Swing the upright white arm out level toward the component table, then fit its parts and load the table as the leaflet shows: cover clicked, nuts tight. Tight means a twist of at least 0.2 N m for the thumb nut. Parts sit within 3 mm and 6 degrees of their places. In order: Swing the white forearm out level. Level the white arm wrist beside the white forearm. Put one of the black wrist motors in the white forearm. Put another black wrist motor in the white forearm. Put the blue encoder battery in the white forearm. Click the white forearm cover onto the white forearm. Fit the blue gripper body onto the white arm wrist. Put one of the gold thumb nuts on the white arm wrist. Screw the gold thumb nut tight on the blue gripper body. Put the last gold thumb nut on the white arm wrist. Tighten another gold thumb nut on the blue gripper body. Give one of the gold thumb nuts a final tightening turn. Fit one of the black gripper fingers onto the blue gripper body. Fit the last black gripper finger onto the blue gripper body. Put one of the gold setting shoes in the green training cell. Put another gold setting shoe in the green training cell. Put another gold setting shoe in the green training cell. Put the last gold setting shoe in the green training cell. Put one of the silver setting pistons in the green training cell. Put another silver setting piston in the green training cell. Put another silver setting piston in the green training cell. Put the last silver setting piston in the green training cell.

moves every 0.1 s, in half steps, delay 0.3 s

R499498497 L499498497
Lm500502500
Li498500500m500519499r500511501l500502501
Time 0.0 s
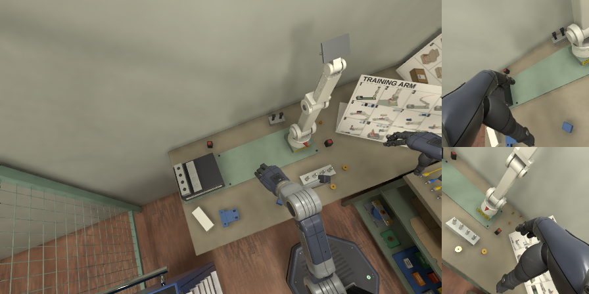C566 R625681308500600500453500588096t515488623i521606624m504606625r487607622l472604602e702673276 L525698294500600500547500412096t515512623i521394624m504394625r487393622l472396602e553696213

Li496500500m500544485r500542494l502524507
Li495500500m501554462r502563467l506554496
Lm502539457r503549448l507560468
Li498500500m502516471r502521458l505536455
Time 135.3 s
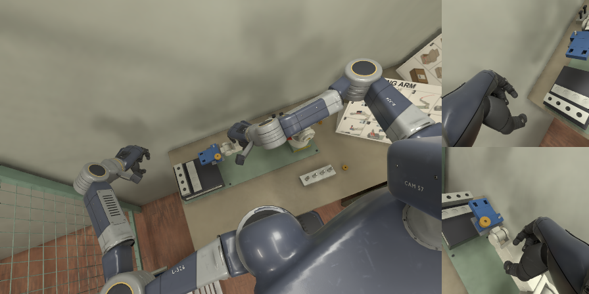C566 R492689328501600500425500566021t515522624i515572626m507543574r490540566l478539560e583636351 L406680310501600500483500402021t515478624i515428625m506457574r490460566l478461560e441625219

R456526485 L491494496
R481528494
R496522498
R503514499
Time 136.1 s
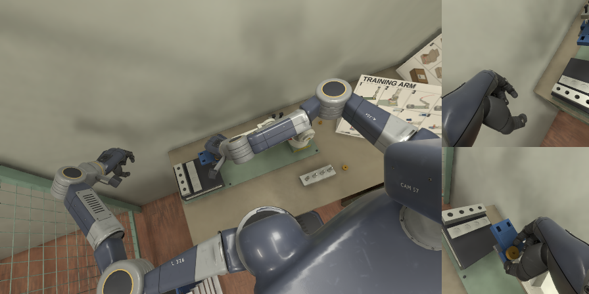C566 R473698322500600500424500564021t515522624i515572626m507543574r490540566l478539560e565641340 L395678307500600500483500402021t515478624i515428625m506457574r490460566l478461560e439625225

L505496498
L507496499
hold
R503498499
hold
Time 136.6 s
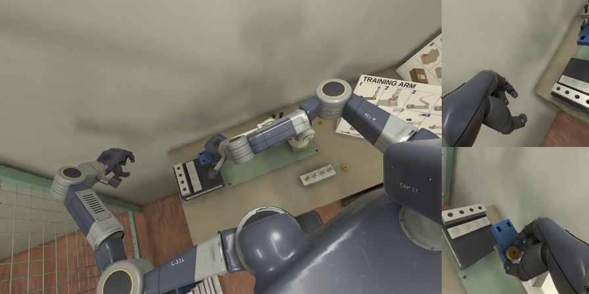C566 R473698322500600500424500564021t515522624i515572626m507543574r490540566l478539560e565641340 L395678307501600500483500401021t515478624i515428625m506457574r490460566l478461560e439625225

R503498499
R503498499500492500500t500501500
R504498500501460498500e523494517
R504498500501426498500
R504498500500416500500e542494528
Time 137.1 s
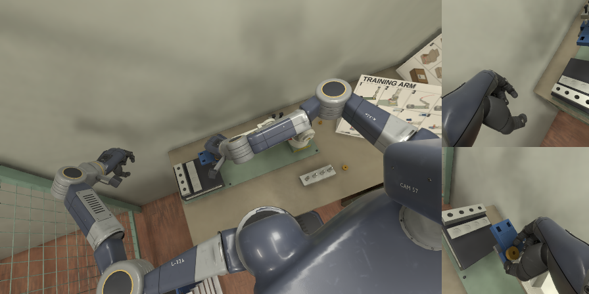C566 R472698322500600500422500563021t515522624i515572626m507543574r490540566l478539560e565641340 L395678307500600500483500401021t515478624i515428625m506457574r490460566l478461560e439625225

R504498500499420502500
R502496501499424502500e516504509
R501498498497426501500
R503498499500428500500
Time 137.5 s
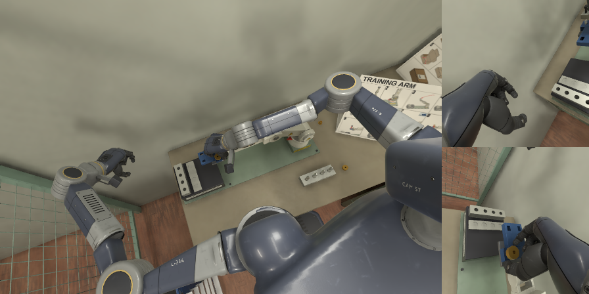C566 R473698322501600501402501518020t515523624i515572626m507543574r490540566l478539560e572640344 L396678308500600500483500401021t515478624i515428625m506457574r490460566l478461560e439625225

R503500497500426500500
R503498499500422500500
R503498499500422500500
R503500499500424500500
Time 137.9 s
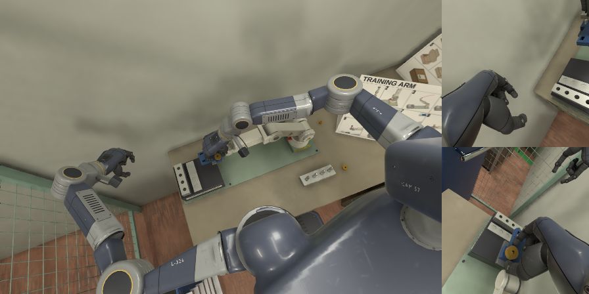C566 R473698322501600501410501457020t515523624i515572626m507543574r490540566l478539560e572645344 L395678307500600500483500401021t515478624i515428625m506457574r490460566l478461560e439625225

R503500497500428500500
R503498497499454502500
hold
R506498501502498501500
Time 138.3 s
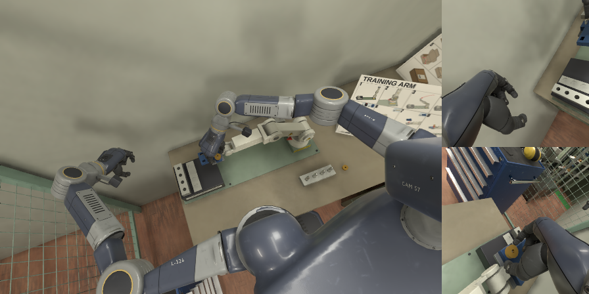C566 R473698322501600500441501419020t515523624i515572626m507543574r490540566l478539560e563645337 L395678307500600500483500401021t515478624i515428625m506457574r490460566l478461560e439625225

L506496501
hold
R503498497
R504496495t500503500i500495500
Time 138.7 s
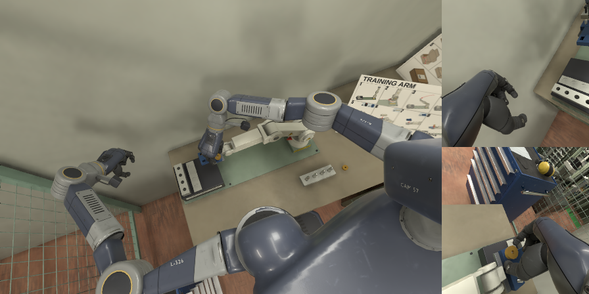C566 R473698322500600500453500412020t515523624i515572626m507543574r490540566l478539560e557643332 L396678307500600500483500401021t515478624i515428625m506457574r490460566l478461560e439625225

Rt500504500i500493500
Rt500504500i500493499
Rt500504500i501493499
Rt500504500i501496500
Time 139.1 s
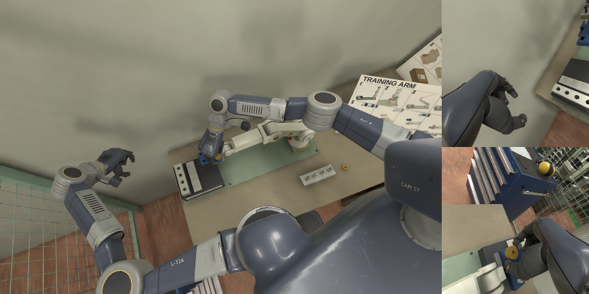C566 R473697321500600500453500412016t515525624i515568626m507543574r490540566l478539560e557643332 L395678307500600500483500401021t515478624i515428625m506457574r490460566l478461560e439625225

Rt500505499i501493499
Rt501512496i502486495m500500497r500500497l501500497
Rt502519494i503480492
Ri503481493m500500497r500500497
R504498502t502519494i503481493m500500497r500500497l501500497
R503498503500502500500m500500497
